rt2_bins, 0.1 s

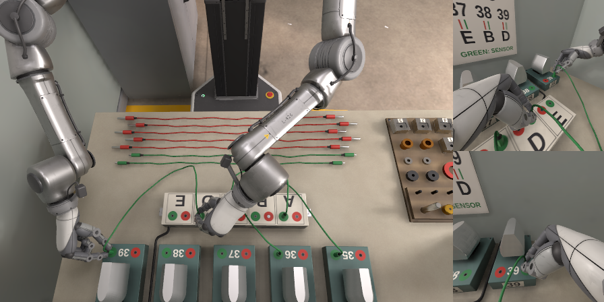R 831 -336 77, 20 54 -82, 94 -35 0, 0, tips 17 41 134, 17 60 136, 7 48 73, -11 44 65. L 740 -92 88, -21 -54 -81, -93 37 -1, 0, tips 17 -39 134, 18 -59 135, 7 -47 73, -11 -45 64. Base. Camera 888 8 844, -40 -4 -92, -1 100 -4

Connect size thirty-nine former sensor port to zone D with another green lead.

0 128 128 130 129 127 128 255 128 128 128 128 128 128 128 128 128 128 128 128 128 128 129 127 127 128 255 128 128 128 128 128 128 128 128 128 128 128 128 128 128 128
